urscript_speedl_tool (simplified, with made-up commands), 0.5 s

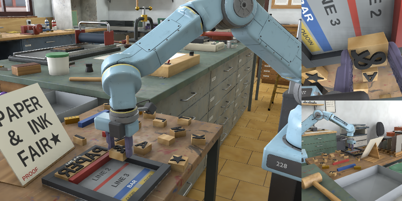R -57 334 643, 4 100 7, -88 0 48, 41. Base. Camera 388, 0 30 95, 100 0 0

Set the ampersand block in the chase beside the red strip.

speedl(in_tool([0.001, -0.002, 0.022, 0.00, 0.00, -0.02]), a=5)
rq_move(131)
set_base([0.000, 0.000, 0.000])
